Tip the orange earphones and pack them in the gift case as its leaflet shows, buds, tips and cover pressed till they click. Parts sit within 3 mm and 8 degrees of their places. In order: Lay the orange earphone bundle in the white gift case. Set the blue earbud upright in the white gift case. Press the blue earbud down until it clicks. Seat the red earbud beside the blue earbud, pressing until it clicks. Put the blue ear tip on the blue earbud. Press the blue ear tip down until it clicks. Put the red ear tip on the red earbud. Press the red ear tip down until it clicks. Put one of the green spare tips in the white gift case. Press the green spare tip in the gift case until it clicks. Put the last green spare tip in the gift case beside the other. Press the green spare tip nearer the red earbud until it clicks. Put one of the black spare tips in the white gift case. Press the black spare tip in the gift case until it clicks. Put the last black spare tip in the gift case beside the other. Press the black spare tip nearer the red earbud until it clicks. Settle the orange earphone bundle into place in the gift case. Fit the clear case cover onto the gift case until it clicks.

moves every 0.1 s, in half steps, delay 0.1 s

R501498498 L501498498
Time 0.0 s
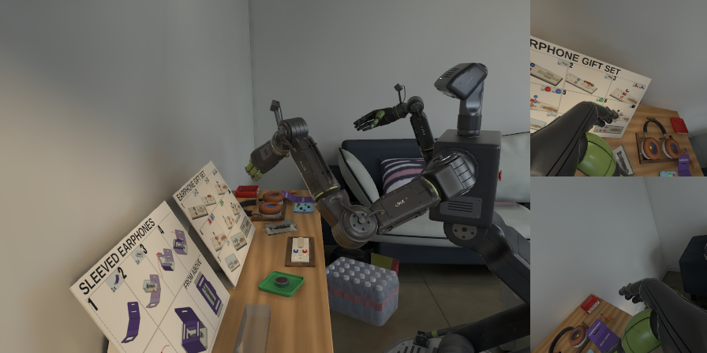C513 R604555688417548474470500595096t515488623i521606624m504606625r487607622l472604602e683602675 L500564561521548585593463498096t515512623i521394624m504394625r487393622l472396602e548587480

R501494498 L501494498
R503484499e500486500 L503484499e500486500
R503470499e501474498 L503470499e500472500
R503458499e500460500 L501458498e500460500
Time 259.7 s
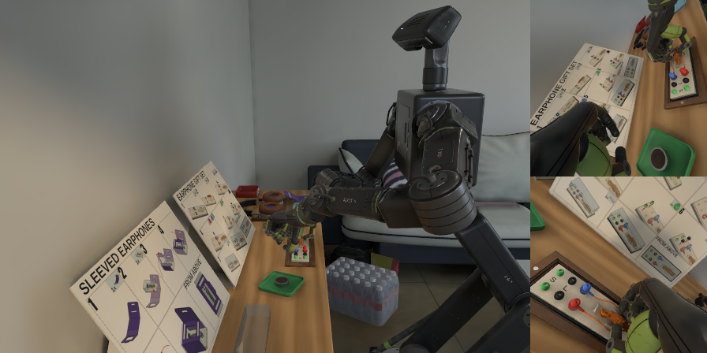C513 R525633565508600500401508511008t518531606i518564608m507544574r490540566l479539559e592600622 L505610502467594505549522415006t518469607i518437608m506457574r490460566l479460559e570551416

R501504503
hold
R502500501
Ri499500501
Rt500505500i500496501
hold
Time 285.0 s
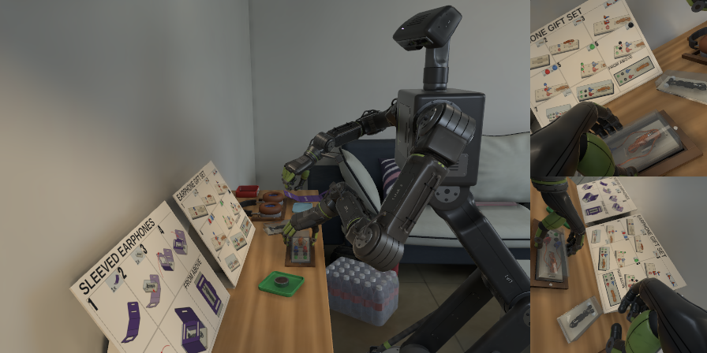C513 R521603609468595504429479433008t518531606i518563608m506544574r490540566l479539560e611550671 L523628555488597522598515490055t516492624i521422625m504422625r488422621l472418609e559594465

L502514496
L502508496
L502502496
L502498496
L502498496
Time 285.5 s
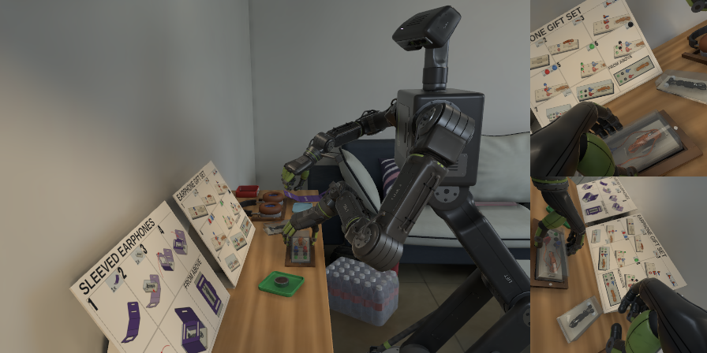C513 R521603609468595504429479433008t518531606i518563608m506544574r490540566l479539560e611550671 L523628555489597521599514490055t516492624i521422625m504422625r488422621l472418609e558594465

hold
hold
L504498497501500503500
L505496498502500505500
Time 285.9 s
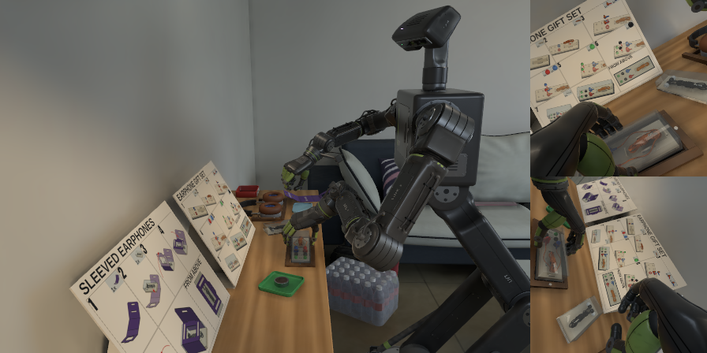C513 R521603609468595504429479433008t518531606i518563608m506544574r490540566l479539560e611550671 L523628555488597521598515490055t516492624i521422625m504422625r488422621l472418609e559594465

L506496497501500507500
L506496497501500507500
L504496497501500507500
L504496497501500507500
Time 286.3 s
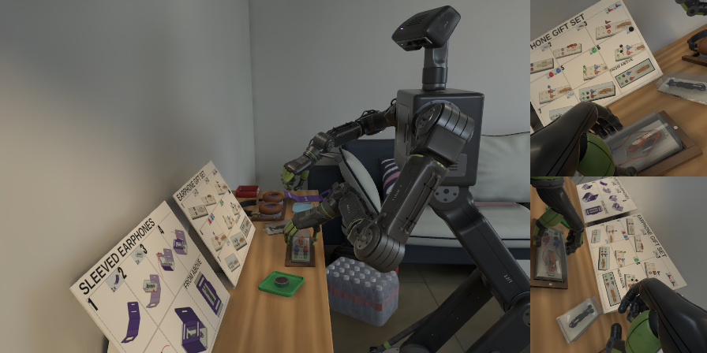C513 R521603609468595504429479433008t518531606i518563608m506544574r490540566l479539560e611550671 L524628555483596522598519490055t516492624i521422625m504422625r488422621l472418609e560595465

hold
hold
hold
L503496499501498503500
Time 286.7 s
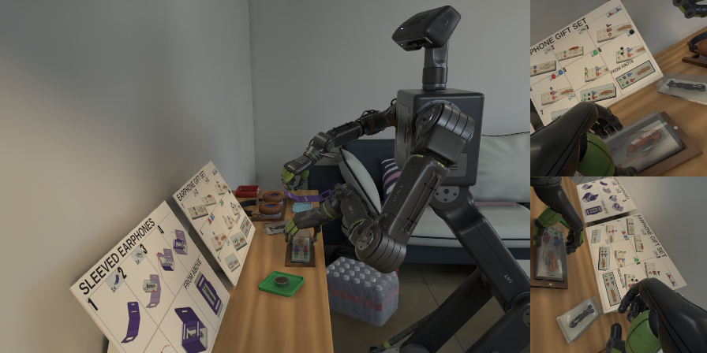C513 R521603609468595504429479433008t518531606i518563608m506544574r490540566l479539560e611550671 L524627555481596522597521490055t516492624i521422625m504422625r488422621l472418609e560595464

L503496499502498505500
L504496497501500507500
L504496497501500507500
hold
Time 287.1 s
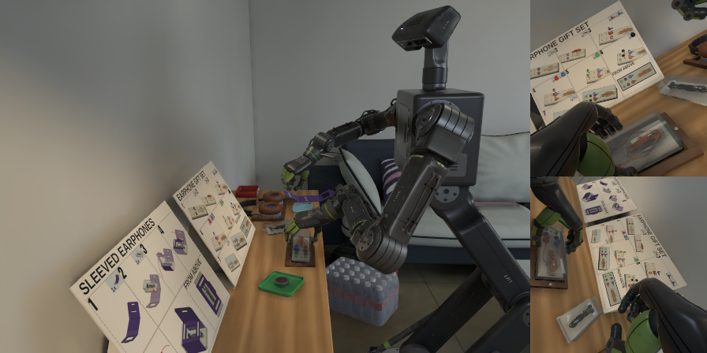C513 R521603609468595504429479433008t518531606i518563608m506544574r490540566l479539560e611550671 L524627555477595522596526490055t516492624i520422625m504422625r488422621l472418609e561595464

hold
L501498498
hold
hold
L504498497501500503500
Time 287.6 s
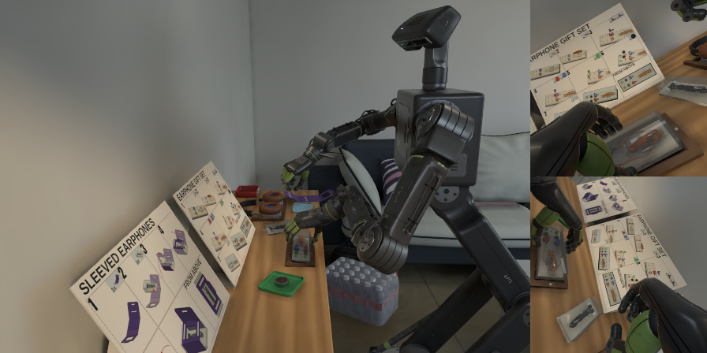C513 R521603609468595504429479433008t518531606i518563608m506544574r490540566l479539560e611550671 L524627555477595522596526490055t516492624i520422625m504422625r488422621l472418609e561596464

L504496497502500505500
L504496497502500505500
L504496497502500505500
L504498497500500504500
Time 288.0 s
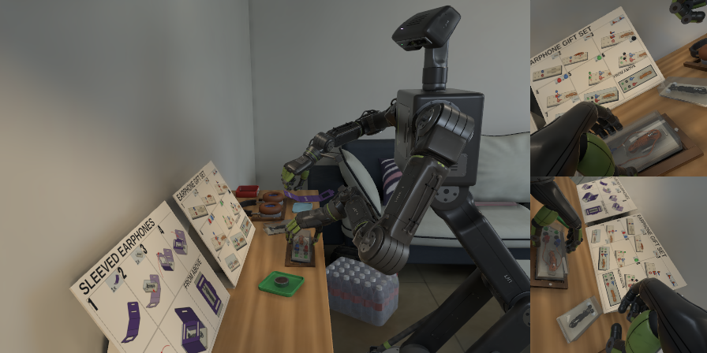C513 R521603609468595504429479433008t518531606i518563608m506544574r490540566l479539560e611550671 L524627555474594523595529491055t516492624i520422625m504422625r488422621l472418609e562596464

hold
R501498498
hold
hold
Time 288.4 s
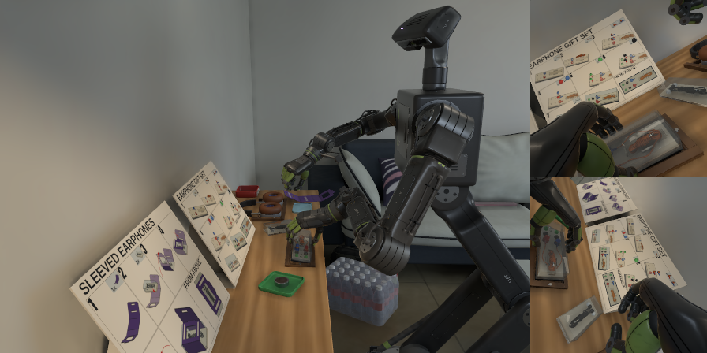C513 R521603609468595504429479433008t518531606i518563608m506544574r490540566l479539560e611550671 L524627555472593523595530490055t516492624i520422625m504422625r488422621l472418609e562596464

L501498498501500498500
hold
L499498497499500497500
L499498497498500495500
